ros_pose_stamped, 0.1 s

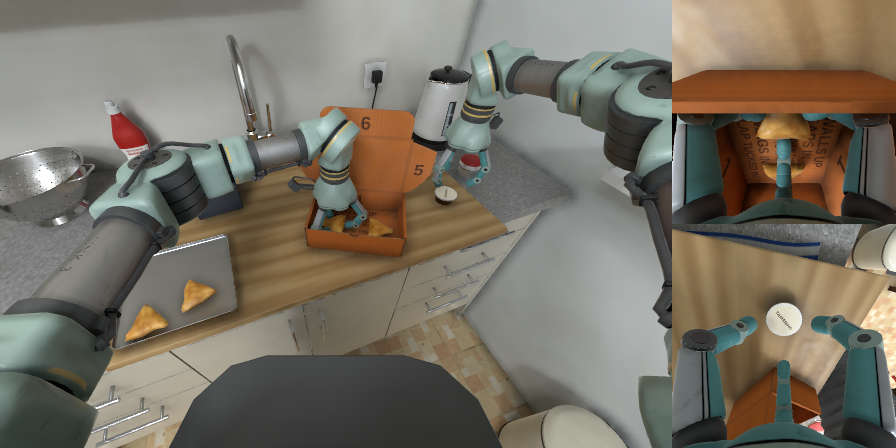R 650 -288 112, 0 0 -100, -100 -2 0, 70, tips 0 -43 147, 37 21 147, -37 21 147. L 554 2 36, 1 0 -100, 93 37 1, 45, tips 0 30 133, 25 -15 133, -27 -16 133. Base. Head 0 47. Camera 108 -1 523, 68 0 -73, 0 -100 0
right_pose: {position: {x: 0.6498, y: -0.2875, z: 0.1123}, orientation: {x: 0.714, y: -0.700, z: 0.000, w: 0.000}}
right_gripper: {position: 0.0697}
right_thumb: {thumb_x: 0.0000, thumb_y: -0.0427, thumb_z: 0.1469}
right_index: {index_x: 0.0373, index_y: 0.0215, index_z: 0.1466}
right_middle: {middle_x: -0.0372, middle_y: 0.0211, middle_z: 0.1470}
left_pose: {position: {x: 0.5536, y: 0.0017, z: 0.0361}, orientation: {x: 0.560, y: 0.829, z: 0.002, w: 0.002}}
left_gripper: {position: 0.0448}
left_thumb: {thumb_x: 0.0000, thumb_y: 0.0305, thumb_z: 0.1326}
left_index: {index_x: 0.0255, index_y: -0.0149, index_z: 0.1326}
left_middle: {middle_x: -0.0271, middle_y: -0.0156, middle_z: 0.1332}
base: {forward: 0.0000, left: 0.0000, turn_left: 0.000}
head: {pan: -0.001, tilt: 0.819}

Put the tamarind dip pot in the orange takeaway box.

right_pose: {position: {x: 0.6498, y: -0.2876, z: 0.1123}, orientation: {x: 0.714, y: -0.701, z: 0.000, w: 0.000}}
right_gripper: {position: 0.0701}
right_thumb: {thumb_x: 0.0000, thumb_y: -0.0429, thumb_z: 0.1469}
right_index: {index_x: 0.0375, index_y: 0.0217, index_z: 0.1466}
right_middle: {middle_x: -0.0375, middle_y: 0.0212, middle_z: 0.1470}
left_pose: {position: {x: 0.5538, y: 0.0016, z: 0.0374}, orientation: {x: 0.560, y: 0.829, z: 0.002, w: 0.002}}
left_gripper: {position: 0.0475}
left_thumb: {thumb_x: 0.0000, thumb_y: 0.0311, thumb_z: 0.1327}
left_index: {index_x: 0.0273, index_y: -0.0156, index_z: 0.1330}
left_middle: {middle_x: -0.0278, middle_y: -0.0161, middle_z: 0.1334}
head: {pan: -0.003, tilt: 0.818}
